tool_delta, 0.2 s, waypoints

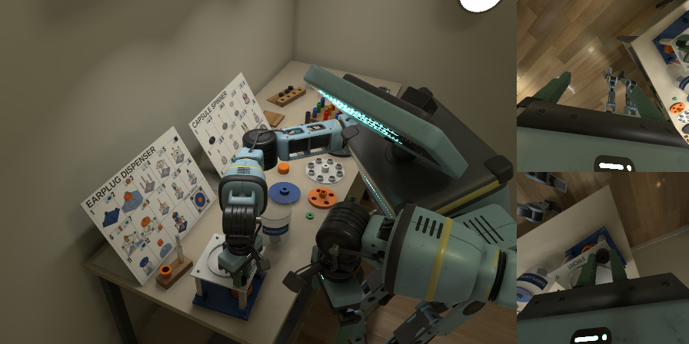R -36 888 670, 0 100 0, -62 0 -78, 24. L 133 692 453, 0 100 1, -23 -1 97, 110. Base. Camera 1048, 0 63 78, 100 -1 0

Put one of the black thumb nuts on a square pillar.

R500500504500500500491 B500500500
